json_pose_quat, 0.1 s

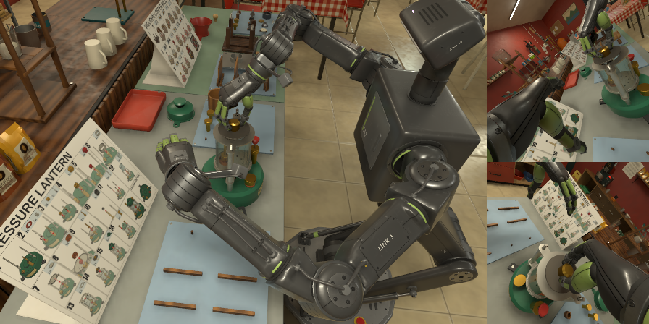R 468 1 250, 0 1 -100, 91 42 1, 23, tips 14 27 124, 24 65 125, 5 65 125, -10 43 56, -22 42 51. L 564 188 244, 13 -35 -93, -36 85 -37, 96, tips 15 24 116, 21 -118 117, 4 -118 118, -12 -119 114, -28 -114 95. Base. Camera 411 702 808, 3 -71 -71, -99 -9 5
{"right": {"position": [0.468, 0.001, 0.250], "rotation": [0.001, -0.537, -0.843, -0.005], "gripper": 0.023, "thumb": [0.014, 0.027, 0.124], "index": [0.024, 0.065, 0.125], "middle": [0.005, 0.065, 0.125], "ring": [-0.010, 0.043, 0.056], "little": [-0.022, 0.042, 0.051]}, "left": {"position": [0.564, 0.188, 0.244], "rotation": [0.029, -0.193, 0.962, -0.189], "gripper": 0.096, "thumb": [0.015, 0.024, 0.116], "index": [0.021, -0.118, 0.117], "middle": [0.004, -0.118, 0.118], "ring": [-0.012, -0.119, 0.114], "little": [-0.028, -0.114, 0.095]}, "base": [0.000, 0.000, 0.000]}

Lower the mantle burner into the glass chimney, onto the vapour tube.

{"right": {"position": [0.468, 0.001, 0.248], "gripper": 0.008, "thumb": [0.015, 0.040, 0.120], "index": [0.022, 0.059, 0.124], "middle": [0.006, 0.058, 0.123], "little": [-0.021, 0.041, 0.051]}, "left": {"rotation": [0.029, -0.193, 0.962, -0.188], "thumb": [0.016, 0.024, 0.116], "index": [0.021, -0.118, 0.116], "little": [-0.028, -0.116, 0.093]}}
